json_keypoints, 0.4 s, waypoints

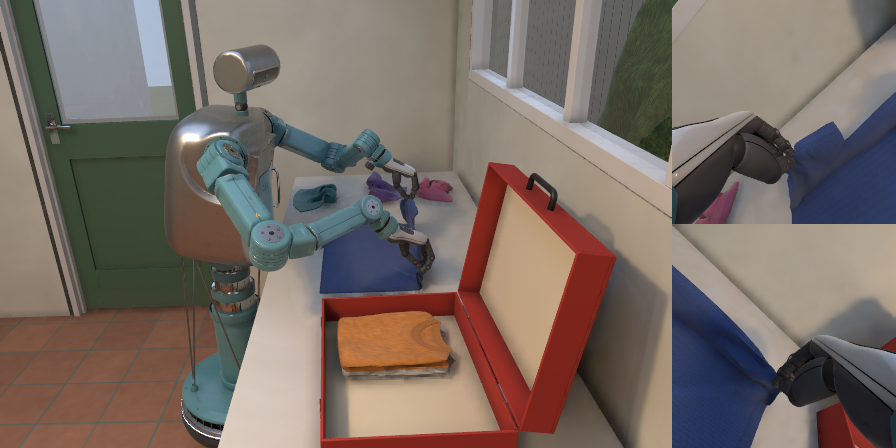R 600 -258 64, 17 1 -99, 98 7 17, 0, tips 14 53 118, 21 49 122, 3 58 124. L 584 93 137, 12 1 -99, -99 -7 -12, 0, tips 17 -46 121, 23 -57 126, 5 -51 124. Base. Camera 518 -1607 749, -9 92 -38, 100 8 -5
{"right": {"points": [579.8, -259.6, 182.0, 590.4, -258.6, 62.1, 610.1, -257.3, 65.5], "thumb": [13.6, 53.2, 117.9], "index": [21.4, 48.6, 121.9], "middle": [3.4, 58.0, 124.4]}, "left": {"points": [569.8, 91.8, 256.6, 574.4, 91.9, 136.3, 594.2, 93.3, 138.7], "thumb": [17.1, -46.0, 121.4], "index": [23.1, -57.3, 125.6], "middle": [4.9, -51.4, 124.1]}, "base": [0.0, 0.0, 0.000]}

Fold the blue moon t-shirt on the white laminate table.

{"right": {"points": [563.2, -260.9, 180.7, 576.4, -259.6, 61.0, 596.0, -258.2, 64.9], "thumb": [19.9, 73.0, 105.6], "index": [19.5, 33.1, 113.2], "middle": [4.8, 45.1, 118.2]}, "left": {"points": [525.7, 88.0, 253.0, 533.9, 88.8, 132.8, 553.6, 90.2, 135.8], "thumb": [20.3, -75.6, 103.5], "index": [18.7, -30.3, 111.6], "middle": [5.0, -41.2, 118.5]}}
